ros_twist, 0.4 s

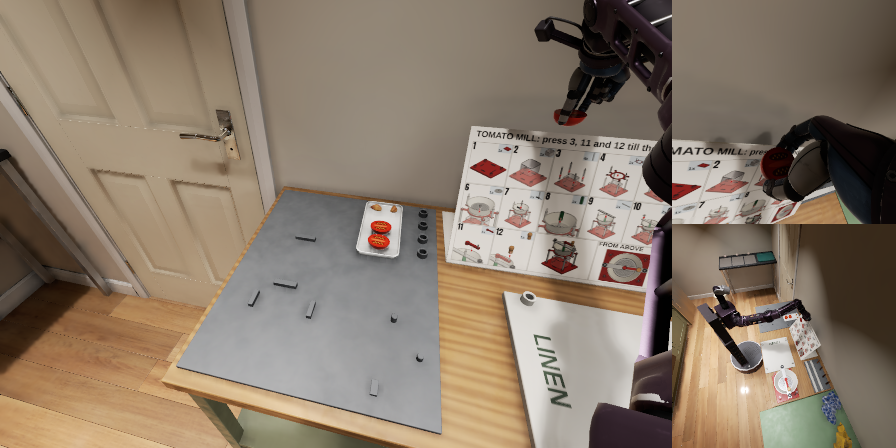R 557 -561 320, 2 -1 -100, 44 -90 2, 37, tips 13 13 104, 20 61 105, 5 64 105, -9 36 47, -18 34 43. Base. Head -14 41. Camera 134 -23 530, 73 -18 -66, -24 -97 0

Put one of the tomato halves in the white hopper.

twist: {linear: {x: 0.000, y: 0.000, z: 0.000}, angular: {x: 0.00, y: 0.00, z: 0.00}}
gripper: {position: 0.023}
thumb: {thumb_x: 0.000, thumb_y: 0.000, thumb_z: 0.000}
index: {index_x: 0.000, index_y: 0.000, index_z: 0.000}
middle: {middle_x: 0.000, middle_y: 0.000, middle_z: 0.000}
ring: {ring_x: 0.000, ring_y: 0.000, ring_z: 0.000}
little: {little_x: 0.000, little_y: 0.000, little_z: 0.000}
cmd_vel: {linear: {x: -0.014, y: -0.029}, angular: {z: -0.603}}
head: {pan: 0.00, tilt: 0.00}
